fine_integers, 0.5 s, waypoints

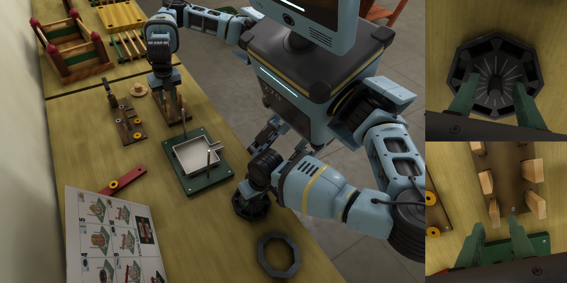R 440 -277 943, 0 0 -100, -100 9 0, 32. L 386 201 854, 0 0 -100, 99 -12 0, 46. Base. Camera 687 383 1566, -36 -50 -79, -83 55 3
43958,-27730,94261,21140,-23231,43,3214,38624,20135,85381,23503,20836,-80,4589,0,0,0

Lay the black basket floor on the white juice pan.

43943,-27733,94321,21140,-23235,41,3214,38581,20112,85369,23443,20856,6,589,-60,-27,-2
